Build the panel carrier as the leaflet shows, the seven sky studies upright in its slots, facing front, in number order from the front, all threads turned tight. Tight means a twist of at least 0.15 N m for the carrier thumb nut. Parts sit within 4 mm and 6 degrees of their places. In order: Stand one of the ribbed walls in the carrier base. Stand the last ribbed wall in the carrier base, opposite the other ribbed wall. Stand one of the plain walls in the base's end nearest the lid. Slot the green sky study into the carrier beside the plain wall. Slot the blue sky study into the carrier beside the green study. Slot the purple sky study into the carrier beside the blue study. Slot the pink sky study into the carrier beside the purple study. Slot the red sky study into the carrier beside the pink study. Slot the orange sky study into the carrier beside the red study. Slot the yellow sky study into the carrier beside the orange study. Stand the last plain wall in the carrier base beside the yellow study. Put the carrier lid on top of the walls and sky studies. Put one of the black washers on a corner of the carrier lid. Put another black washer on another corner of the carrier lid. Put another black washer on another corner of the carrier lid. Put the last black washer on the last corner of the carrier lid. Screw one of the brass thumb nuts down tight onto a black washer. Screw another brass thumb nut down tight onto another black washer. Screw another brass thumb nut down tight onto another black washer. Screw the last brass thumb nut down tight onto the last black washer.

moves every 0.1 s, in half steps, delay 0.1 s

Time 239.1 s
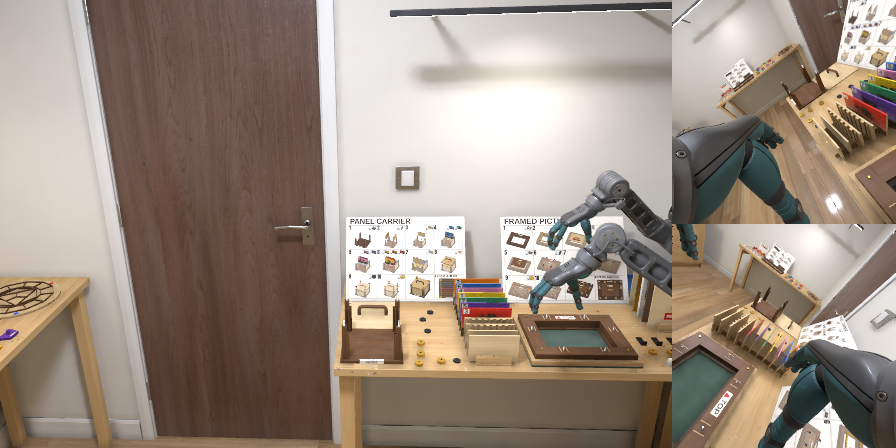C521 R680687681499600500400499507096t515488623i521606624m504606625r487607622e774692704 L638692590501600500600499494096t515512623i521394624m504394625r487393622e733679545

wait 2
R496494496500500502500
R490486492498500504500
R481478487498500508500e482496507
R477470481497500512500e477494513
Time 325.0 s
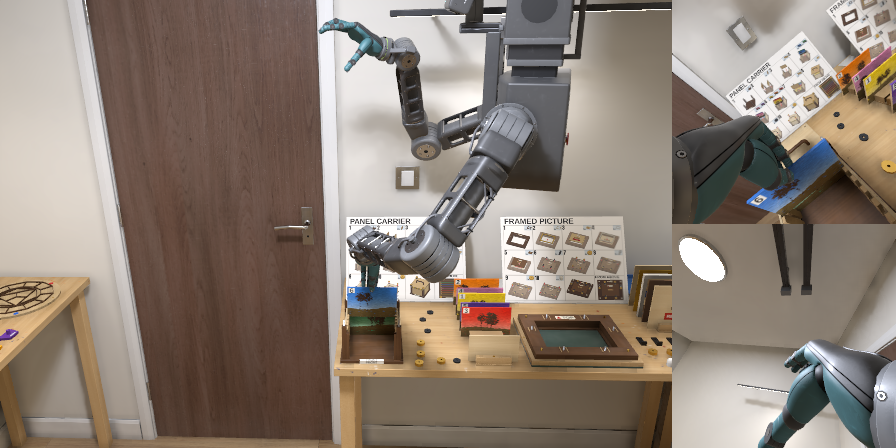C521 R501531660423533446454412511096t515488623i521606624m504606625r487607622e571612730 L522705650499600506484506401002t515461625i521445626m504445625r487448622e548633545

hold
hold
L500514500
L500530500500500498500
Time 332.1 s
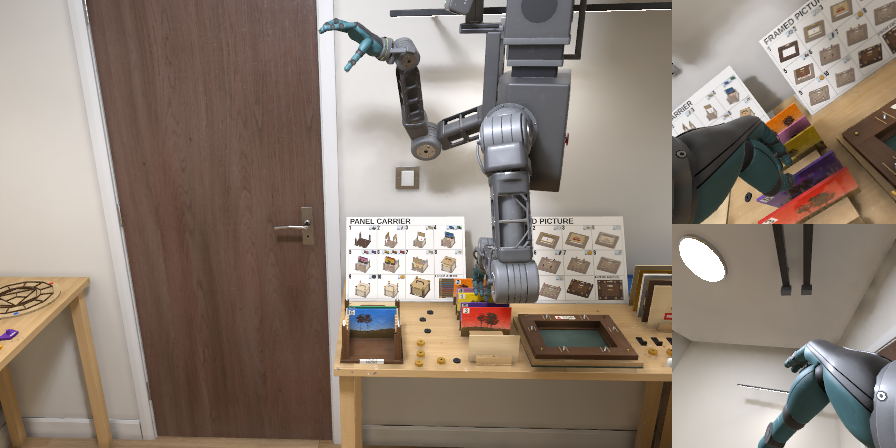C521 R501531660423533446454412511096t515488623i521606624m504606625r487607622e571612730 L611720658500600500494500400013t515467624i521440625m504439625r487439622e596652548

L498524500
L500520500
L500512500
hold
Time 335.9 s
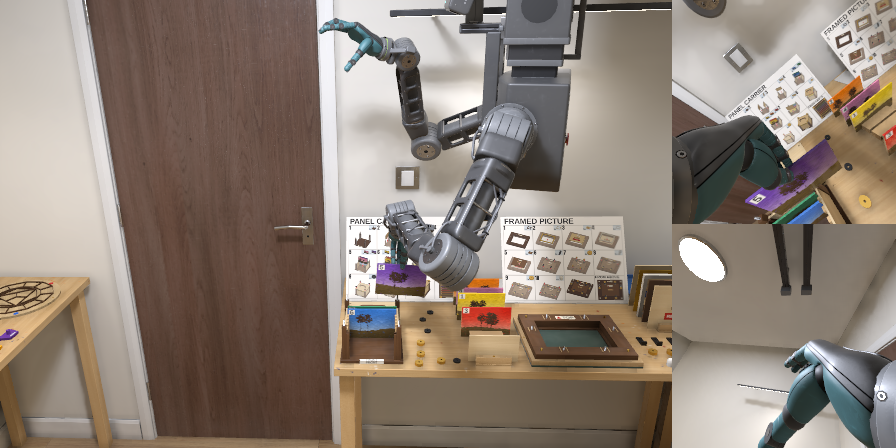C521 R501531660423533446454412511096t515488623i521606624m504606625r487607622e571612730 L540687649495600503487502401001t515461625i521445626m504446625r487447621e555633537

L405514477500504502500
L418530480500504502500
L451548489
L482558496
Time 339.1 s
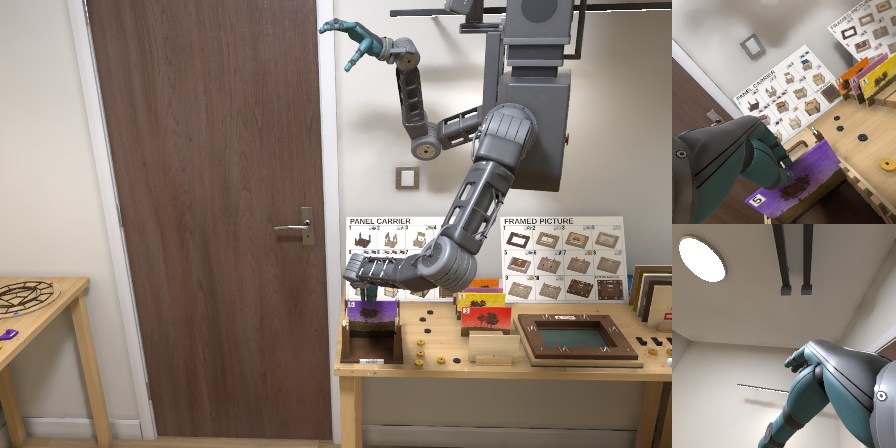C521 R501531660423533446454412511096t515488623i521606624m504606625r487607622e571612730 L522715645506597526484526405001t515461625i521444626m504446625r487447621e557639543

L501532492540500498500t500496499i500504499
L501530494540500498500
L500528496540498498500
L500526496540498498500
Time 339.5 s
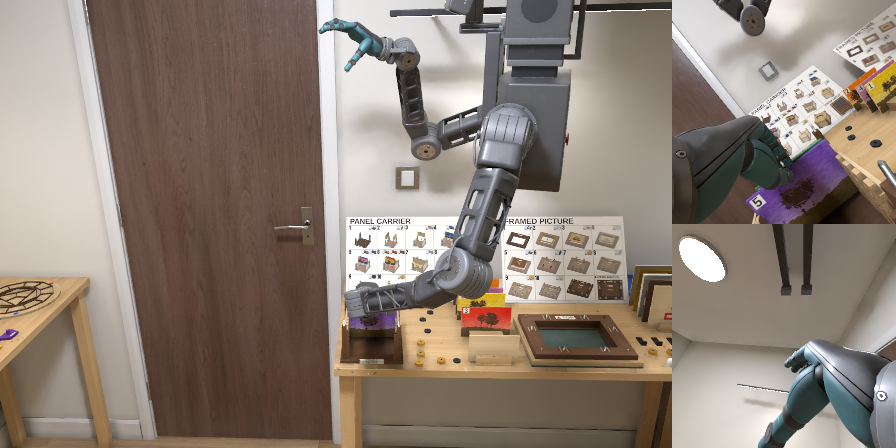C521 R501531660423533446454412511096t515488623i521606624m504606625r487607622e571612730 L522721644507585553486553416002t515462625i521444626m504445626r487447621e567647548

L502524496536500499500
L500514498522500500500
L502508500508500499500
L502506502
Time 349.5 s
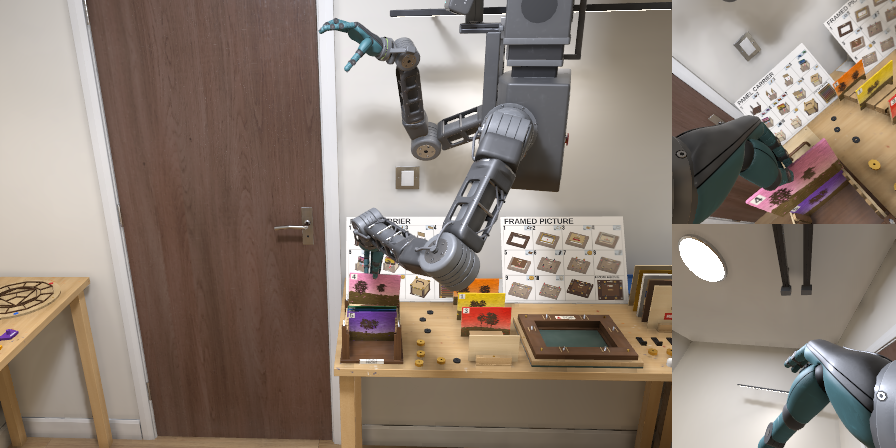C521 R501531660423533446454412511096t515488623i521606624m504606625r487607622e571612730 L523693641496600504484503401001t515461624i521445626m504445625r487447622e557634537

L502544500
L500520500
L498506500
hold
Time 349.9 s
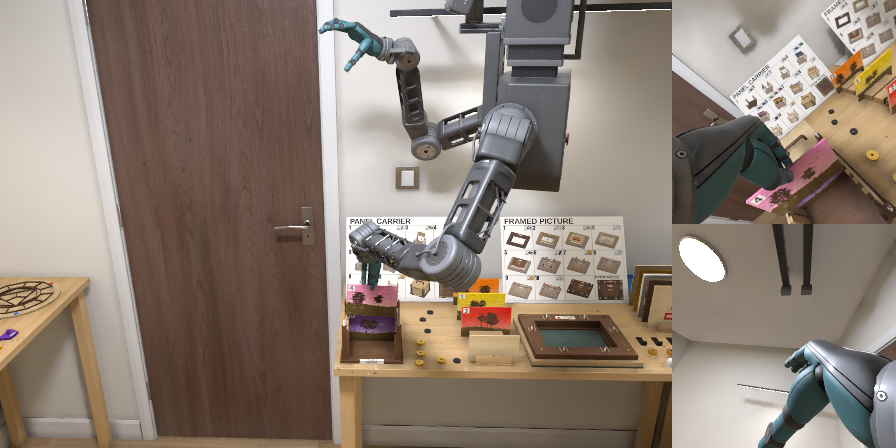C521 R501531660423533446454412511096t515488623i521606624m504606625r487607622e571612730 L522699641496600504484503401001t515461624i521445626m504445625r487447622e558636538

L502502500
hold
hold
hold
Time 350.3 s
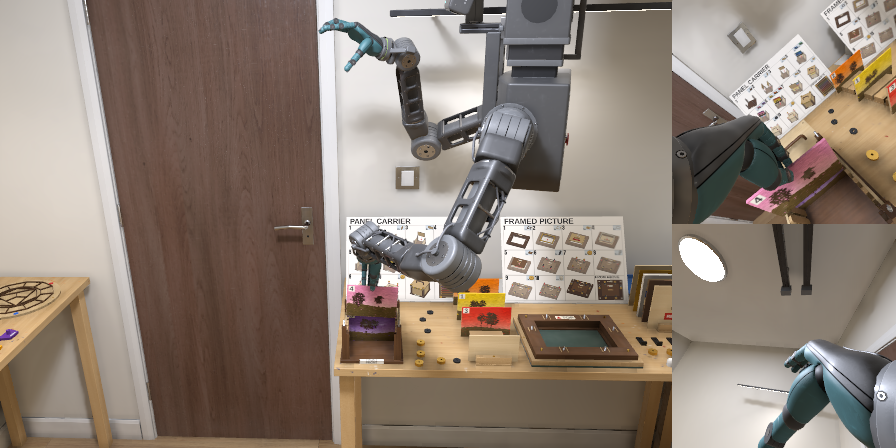C521 R501531660423533446454412511096t515488623i521606624m504606625r487607622e571612730 L523699641496600504484503401001t515461624i521445626m504445625r487447622e558636538

L502504502
L502510504500502500500
L502514504
L502512502
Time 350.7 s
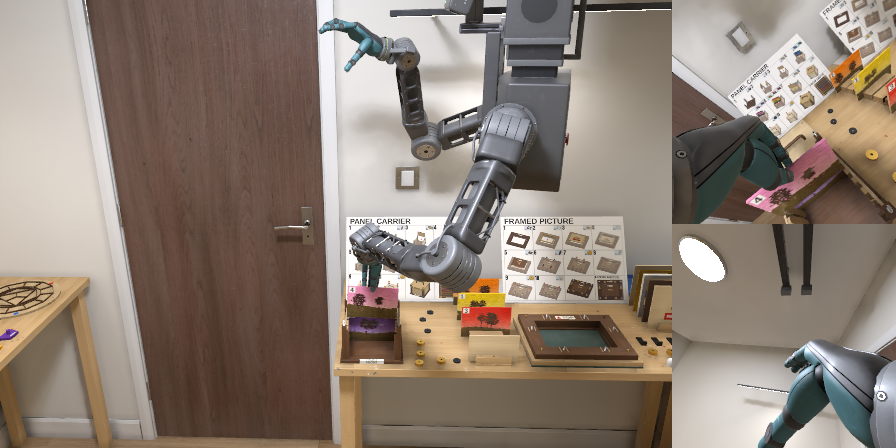C521 R501531660423533446454412511096t515488623i521606624m504606625r487607622e571612730 L523701641496600504483503402001t515461624i521445626m504445625r487447622e559636539

L504508500
L504506500
L498506500500500496500
L492510501501500490500
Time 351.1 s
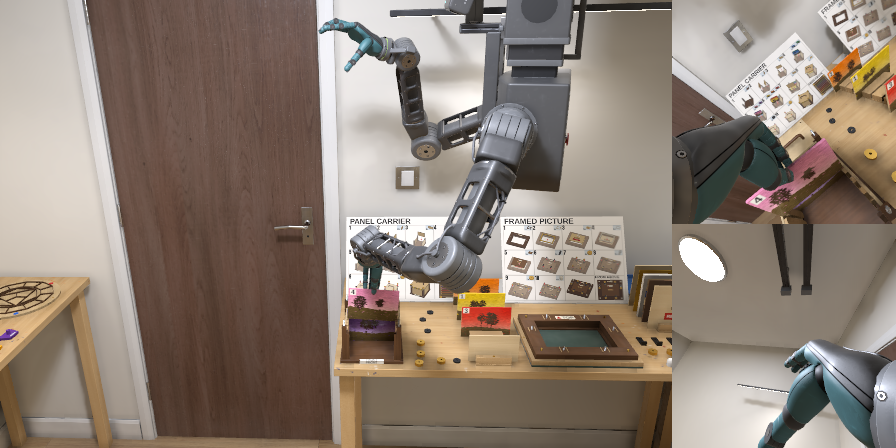C521 R501531660423533446454412511096t515488623i521606624m504606625r487607622e571612730 L524703641496600504483503402001t515461624i521445626m504445625r487447622e559637539

L490512497503500492500
L491514493505500493500
L495510494506500497500
hold
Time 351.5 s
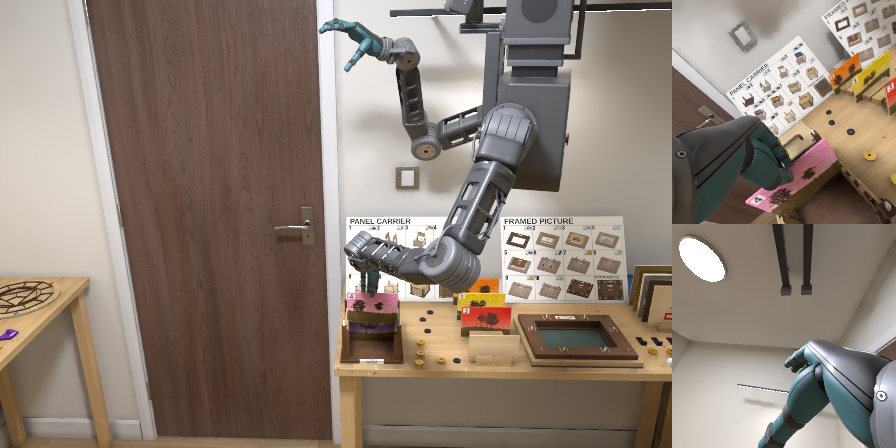C521 R501531660423533446454412511096t515488623i521606624m504606625r487607622e571612730 L522705641502600507483507402001t515461624i521445626m504445625r487447622e559638540

L500500500
hold
L500502500
L498514500
L498528500504500498500
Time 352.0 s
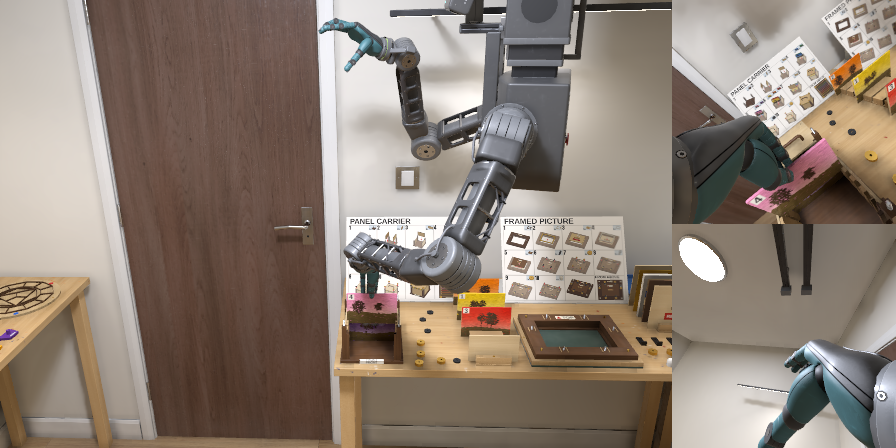C521 R501531660423533446454412511096t515488623i521606624m504606625r487607622e571612730 L522705641501600507483507402001t515461624i521445626m504445625r487447622e559638540

L500534498518500496500
L501536494530500497500
L499536490538500498500
L499536492540500498500
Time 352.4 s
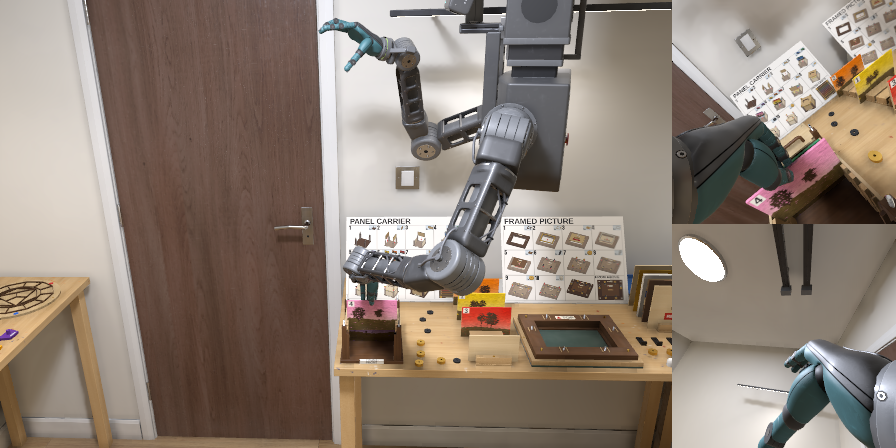C521 R501531660423533446454412511096t515488623i521606624m504606625r487607622e571612730 L522712641503598519483519403001t515461624i521445626m504445625r487447622e562640541

L499534494540498498500
L499532494540498498500
L501530494540500498500
L501528494540500498500
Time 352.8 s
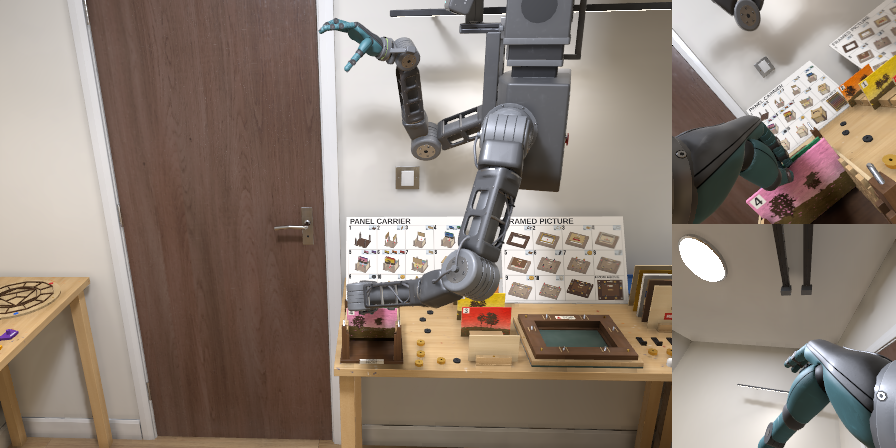C521 R501531660423533446454412511096t515488623i521606624m504606625r487607622e571612730 L522719640505588546485547413002t515461624i521444626m504445625r487447622e571647546

L502526496540500498500
L500522498536500499500
L498512500522500500500
hold
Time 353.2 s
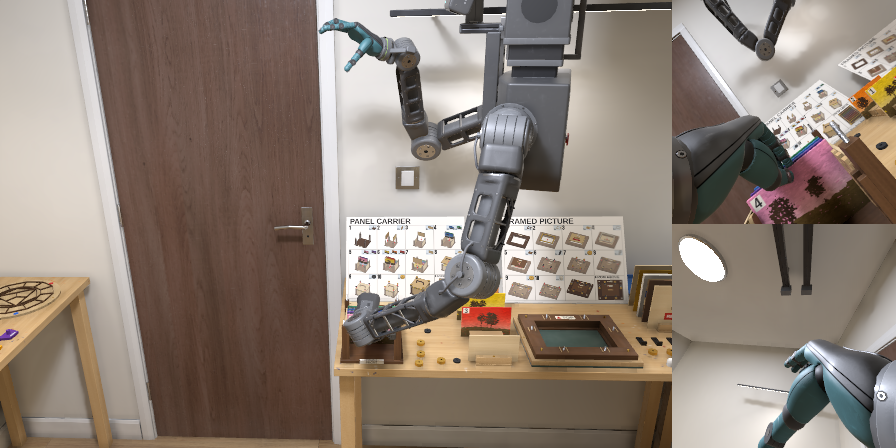C521 R501531660423533446454412511096t515488623i521606624m504606625r487607622e571612730 L522723640506571570486570430003t515461625i521443626m504444625r487447622e574653557

hold
hold
L500504502
L500506502
L500508502
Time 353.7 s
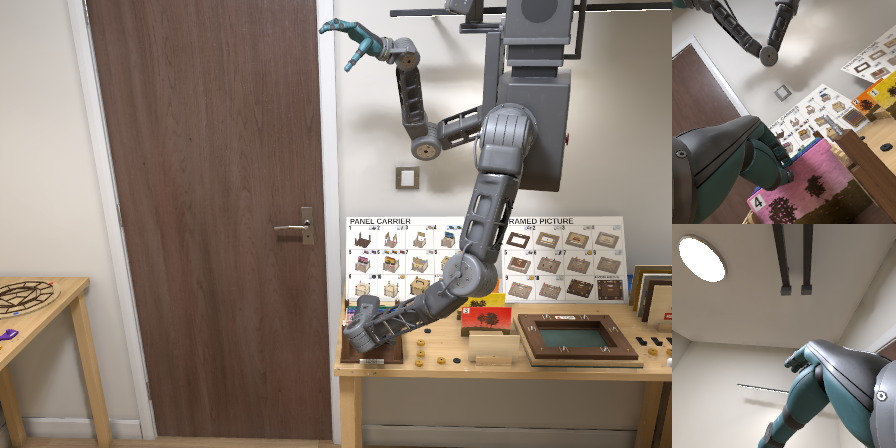C521 R501531660423533446454412511096t515488623i521606624m504606625r487607622e571612730 L522723639505569572486572432003t515461624i521443627m504444625r487447622e574653559

hold
L500508504
hold
L500500502500500500500
hold
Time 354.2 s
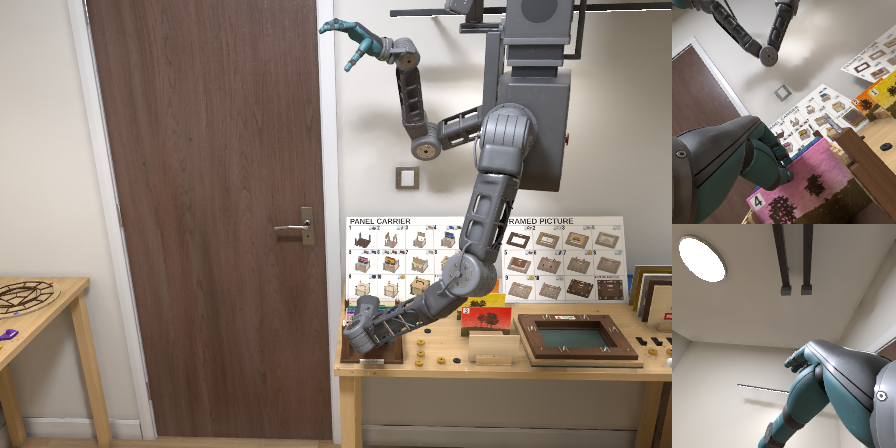C521 R501531660423533446454412511096t515488623i521606624m504606625r487607622e571612730 L522724639505569573486573433003t515460624i521442627m504443626r487446622e573653559

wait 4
Lt499496499i500505498m500503499
L500502504t500498500i500503499m500501500r500501500
Lt500501500i500499500m500499500r500499500
Lt500502500i500497500m500497500r500497500
Lt500504500i500496500m500495500r500495500
L500500504498502500500t500505500i500496500
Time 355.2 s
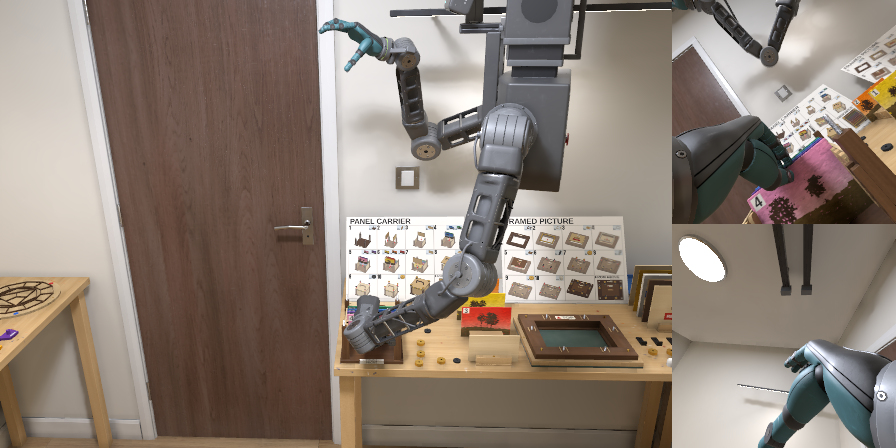C521 R501531660423533446454412511096t515488623i521606624m504606625r487607622e571612730 L522724639505568573486573433006t515462624i521440627m504442626r487445622e574653559

Lm500498500r500497500
L500500500
hold
hold
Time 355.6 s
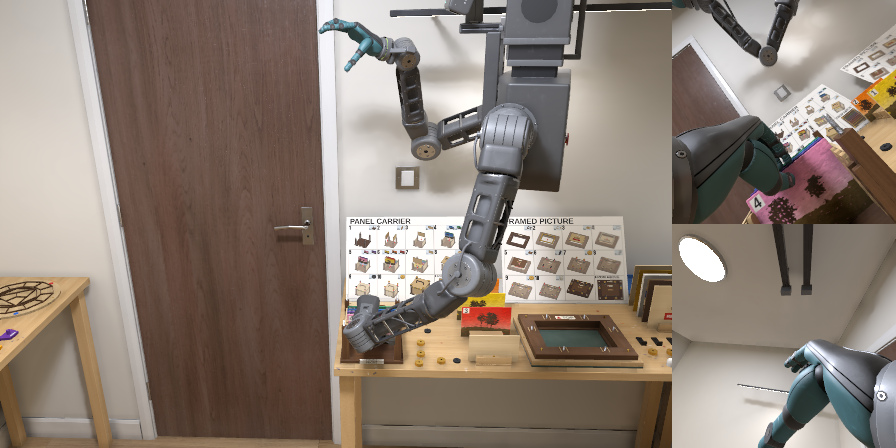C521 R501531660423533446454412511096t515488623i521606624m504606625r487607622e571612730 L522724640506569572485572432014t515466624i521437627m504439626r487441622e573653559

L500498500m500501500r500497500
L500490500492500501500i500501499
L500478502478500500500i500502499
L500466504468500501500
L501458506464500503500
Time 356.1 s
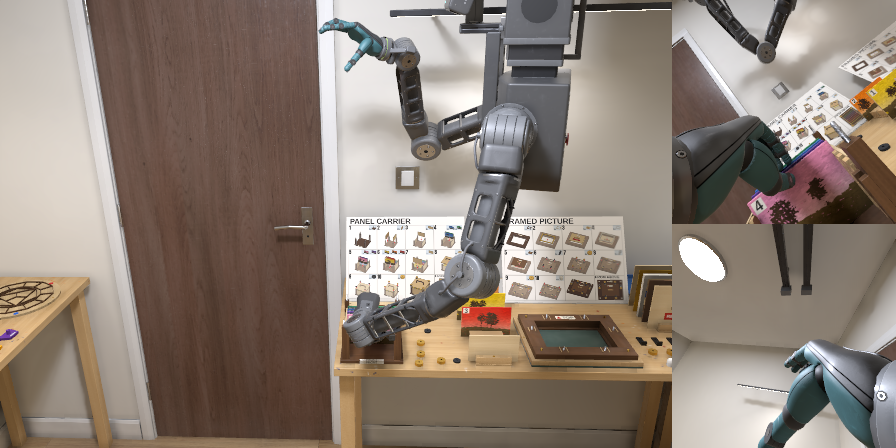C521 R501531660423533446454412511096t515488623i521606624m504606625r487607622e571612730 L522721640506576565485565425013t515466624i521438626m504439626r487439622e575651552

L511462507462500504500i500501500r500501499
L523468508460498504500
L535476511462498502500
L541480512462498502500
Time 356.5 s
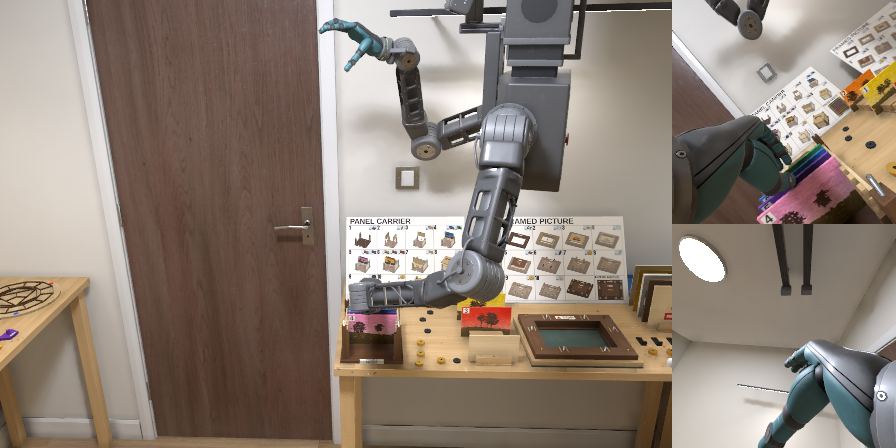C521 R501531660423533446454412511096t515488623i521606624m504606625r487607622e571612730 L524715641504590544484544411012t515466624i521439626m504439626r487439621e572645542

L545484512462498502500
L547486512462498504500
L557488513464498503500
L572490513466496501500
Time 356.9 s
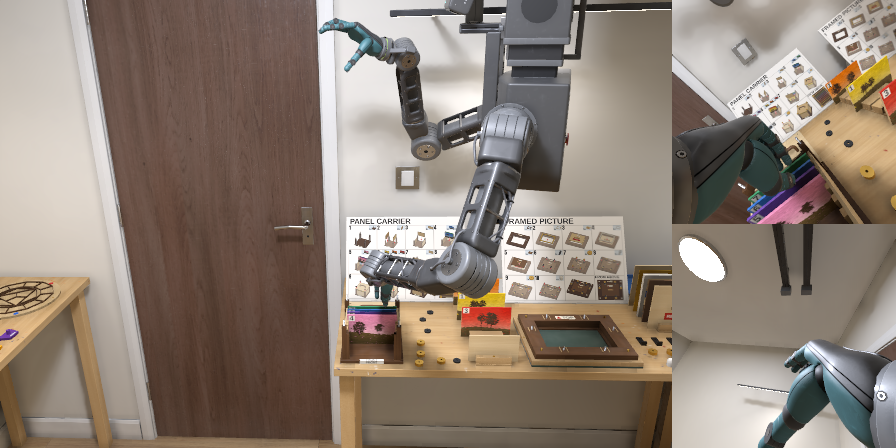C521 R501531660423533446454412511096t515488623i521606624m504606625r487607622e571612730 L534711642502599517484517403012t515466624i521439626m504439626r487440621e566639537

L589494512474496500500
L602500513488496501500
L610504512496496500500
L612504512500496500500
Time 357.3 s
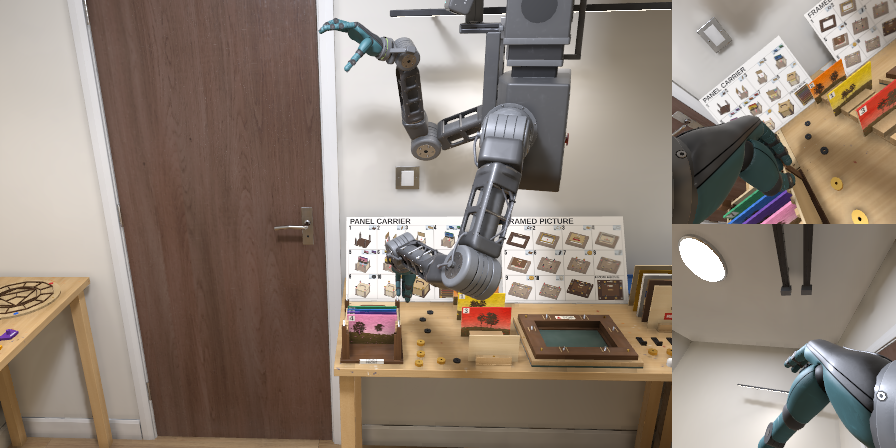C521 R501531660423533446454412511096t515488623i521606624m504606625r487607622e571612730 L552710644500600499487499401012t515466624i521439626m504439626r487439621e571642538

L612504512500496500500
L612504512500496500500
L612506514500496500500
L610504514500496500500
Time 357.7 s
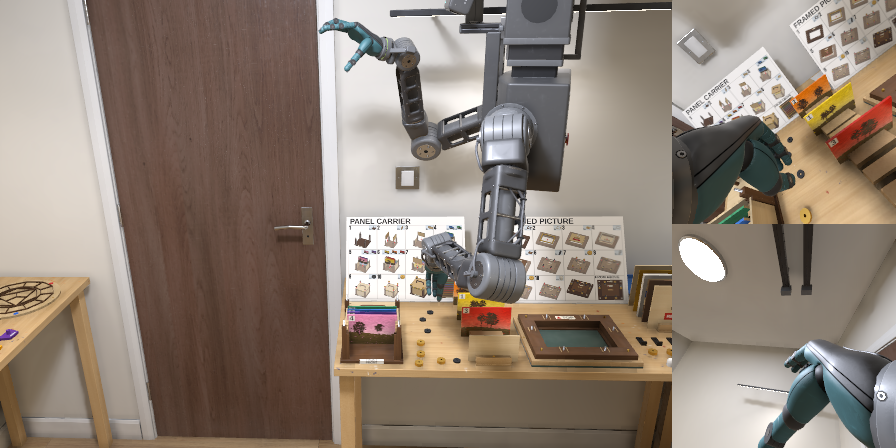C521 R501531660423533446454412511096t515488623i521606624m504606625r487607622e571612730 L575711646500600499490499401012t515466624i521439626m504439626r487439621e585645537

L612506512500496500500
L612508512500496500500
L599516511
L579526509
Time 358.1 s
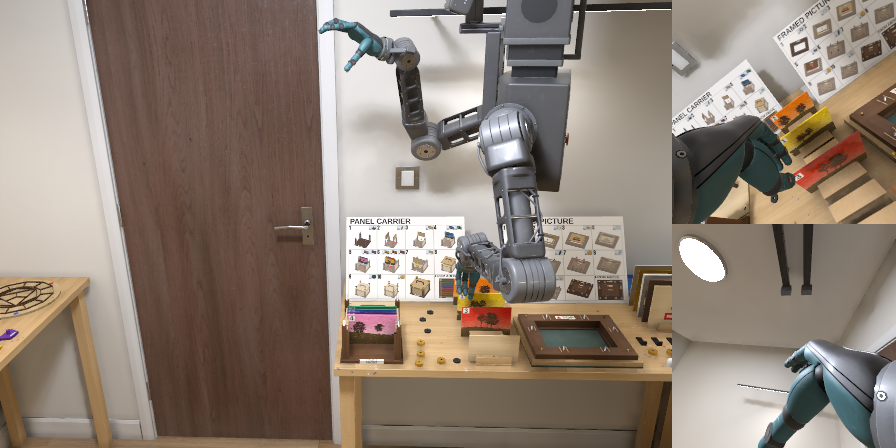C521 R501531660423533446454412511096t515488623i521606624m504606625r487607622e571612730 L602713649500600499493499400012t515466624i521439626m504439626r487439621e605646539

L549528503
L520518502
hold
L498502500
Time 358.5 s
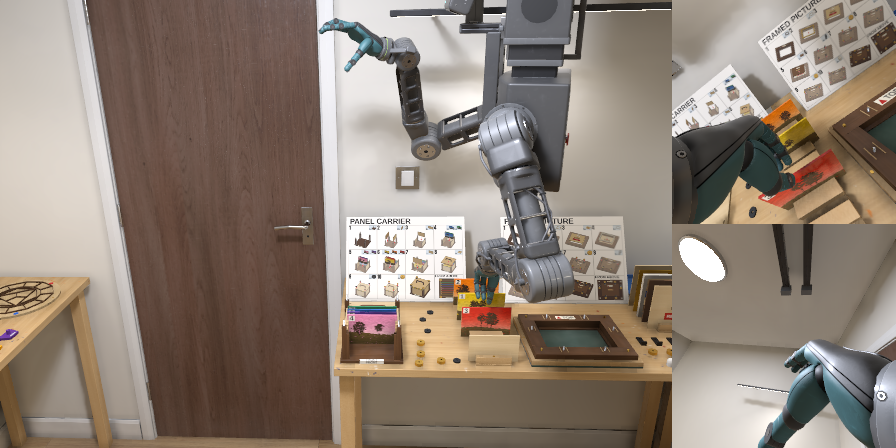C521 R501531660423533446454412511096t515488623i521606624m504606625r487607622e571612730 L611717650500600499493499400012t515466624i521439626m504439626r487439621e610646540

hold
hold
hold
L500510502502498500500
L500520504
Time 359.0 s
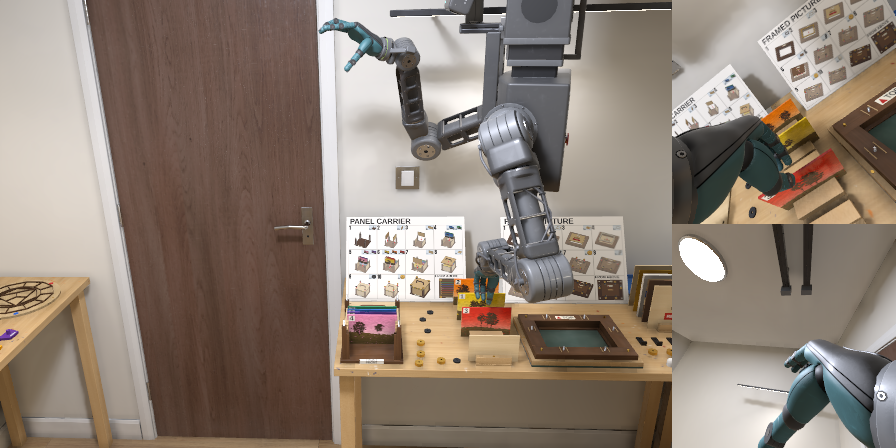C521 R501531660423533446454412511096t515488623i521606624m504606625r487607622e571612730 L610718651500600499493499400012t515466624i521439626m504439626r487439621e610646541

L500524504
L498524504
L500522502502500500500
L500520502
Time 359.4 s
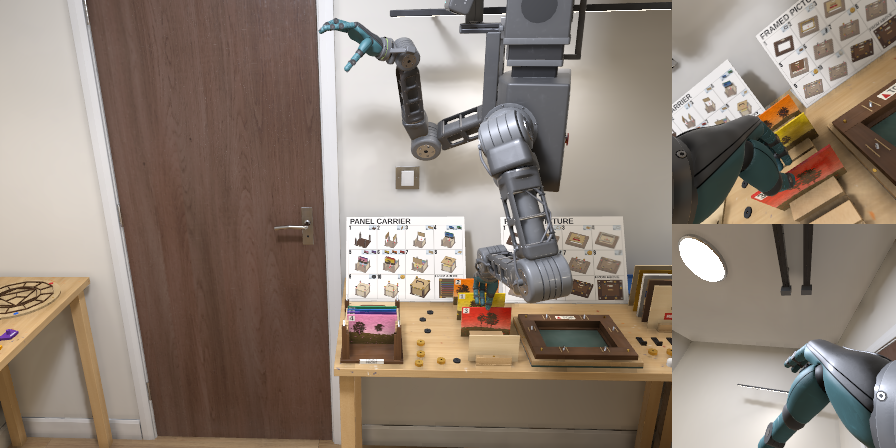C521 R501531660423533446454412511096t515488623i521606624m504606625r487607622e571612730 L610722651500600500494500400012t515466624i521439626m504439626r487439621e610647542

L500512500
hold
hold
Lt500495500i500506500m500506500r500504500
hold
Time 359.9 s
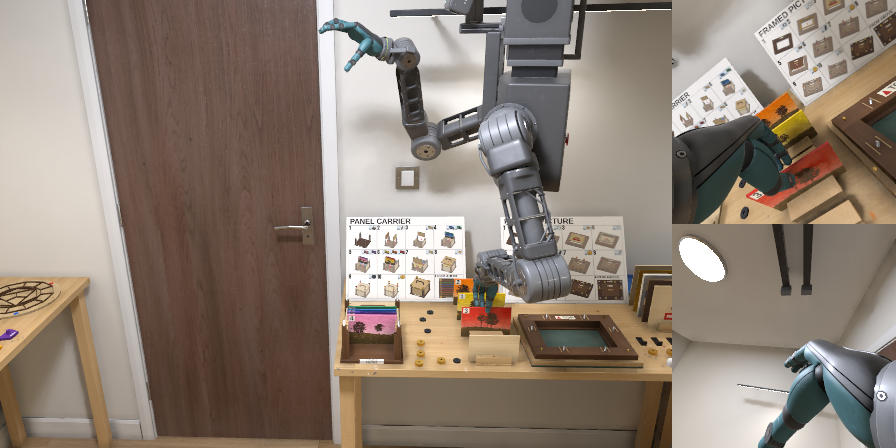C521 R501531660423533446454412511096t515488623i521606624m504606625r487607622e571612730 L610725651500600500494500400010t515466624i521440626m504441626r487440621e609648542

Lt500495500i500507500m500506500r500504500
Lt500495500i500506499m500506499r500505500
Lt500498499i500502499m500501499r500508500
Lt500496498i499502499m500501499
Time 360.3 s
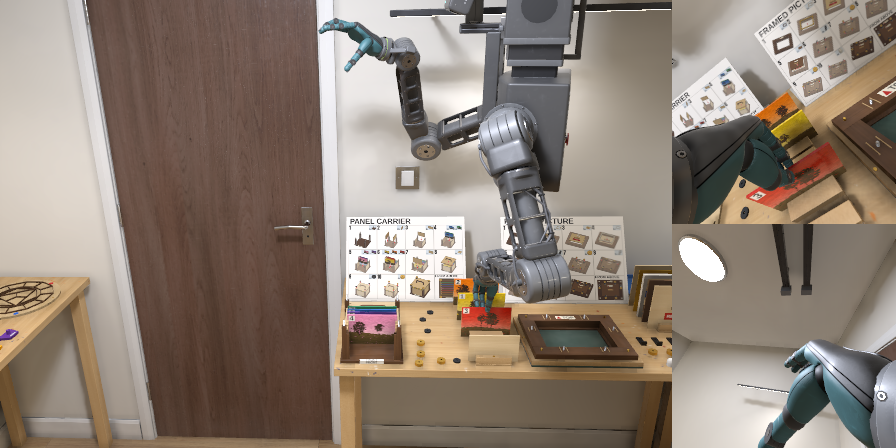C521 R501531660423533446454412511096t515488623i521606624m504606625r487607622e571612730 L610724651500600500494500400001t515463625i521447626m504446626r487446621e609648542

Lr501501500
Lr501502499
hold
Lr500501499
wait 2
L502490498
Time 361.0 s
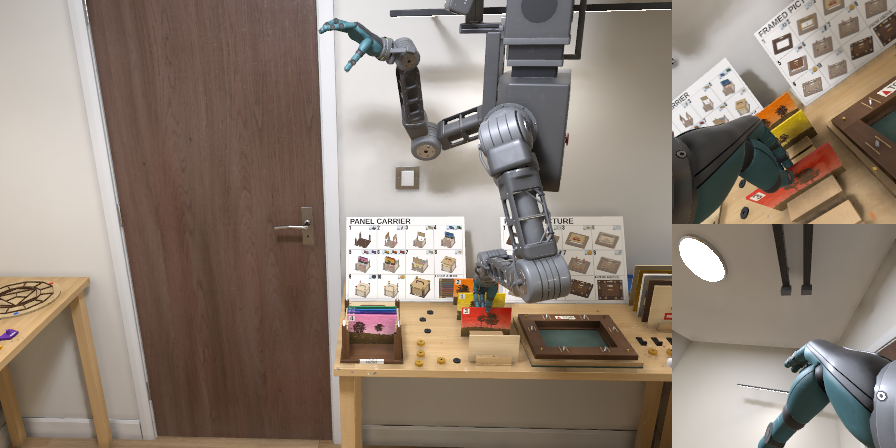C521 R501531660423533446454412511096t515488623i521606624m504606625r487607622e571612730 L610725651500600500494500400002t515463624i520447626m504446625r487447622e609648542

L502480496498500502500
L496468496
L486458501
L462448504
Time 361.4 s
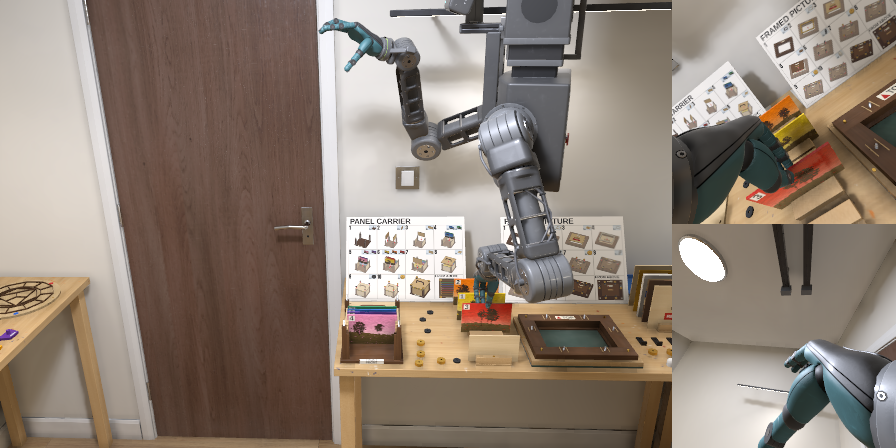C521 R501531660423533446454412511096t515488623i521606624m504606625r487607622e571612730 L610720651500600500494500400002t515463624i520447626m504446625r487447622e610647541

L442438503
L428432503
L422430503
L420430503
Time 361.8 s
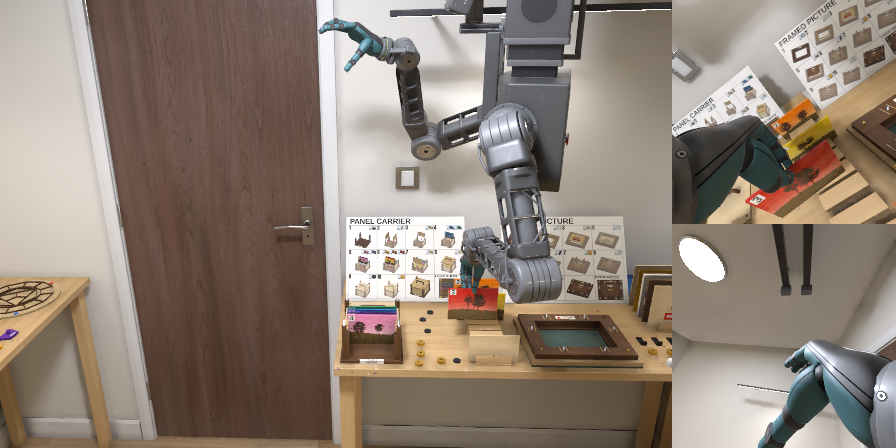C521 R501531660423533446454412511096t515488623i521606624m504606625r487607622e571612730 L597706651499600500494500400002t515463624i520446626m504446625r487448621e603647539

L420430501
L417436492502500500500
L412444482502502500500e443488487
L405460477502504502500
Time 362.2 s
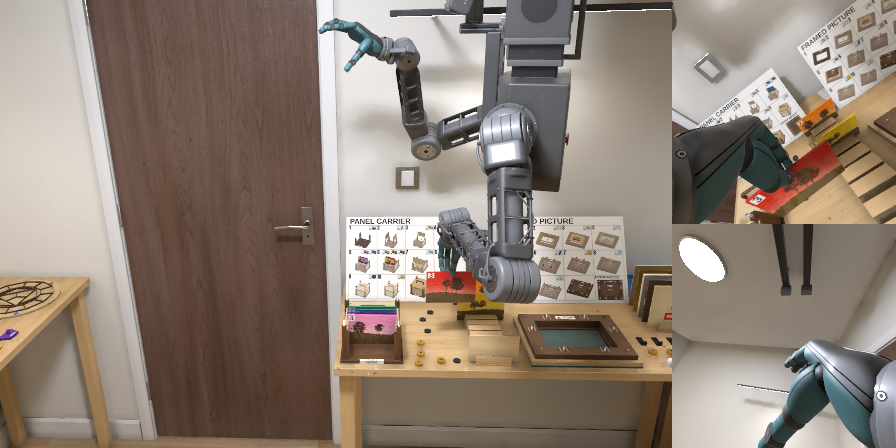C521 R501531660423533446454412511096t515488623i521606624m504606625r487607622e571612730 L580692651499600501493500400002t515463624i520446626m504446625r487448621e591647539

L403474477502504502500
L399486473502504502500
L397494473502504504500
L397498473502506504500
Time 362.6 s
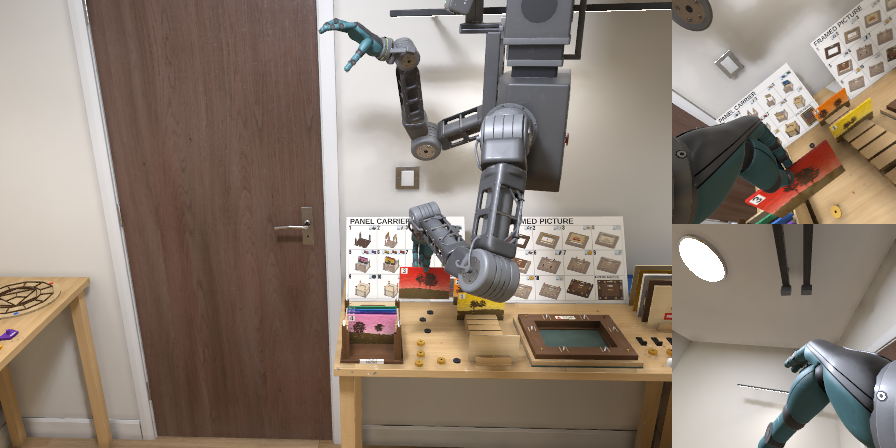C521 R501531660423533446454412511096t515488623i521606624m504606625r487607622e571612730 L556687645498600502490502401002t515463624i520446626m504446625r487448621e575640534

L397498473502506502500
L395498474504504502500
L397500473504504504500
L405514475502504504500e474490504
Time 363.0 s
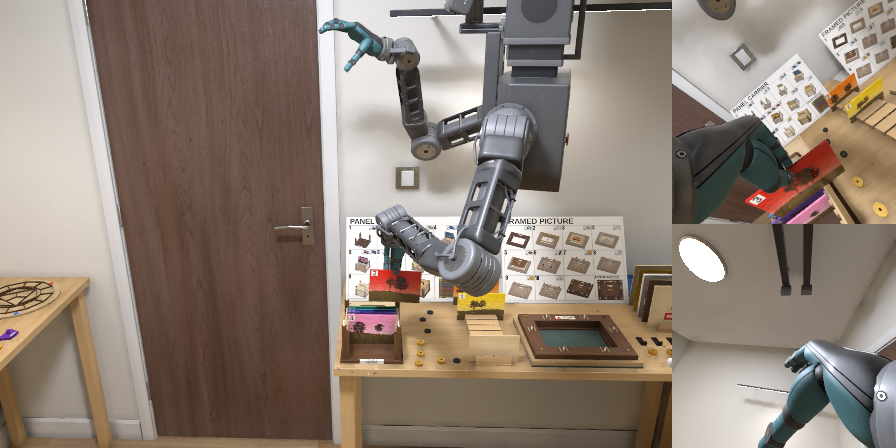C521 R501531660423533446454412511096t515488623i521606624m504606625r487607622e571612730 L537687640496600505486504401002t515463624i520446626m504446625r487448621e567636532

L418530478502504502500
L451550489
L484558496
L502544500
